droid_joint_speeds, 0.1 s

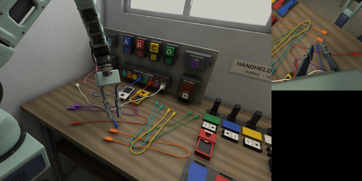R joints -4 43 7 108 144 -60 -21, 412 -58 862, -30 -49 -82, -85 52 -1, 28. Torso joints 364. Base. Camera -11 -394 1307, 75 42 -52, 53 -84 8

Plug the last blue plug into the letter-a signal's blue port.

[0.00, 0.07, -0.01, -0.01, -0.04, 0.06, 0.01, 0.80, -0.001, 0.000, 0.000, 0.00]
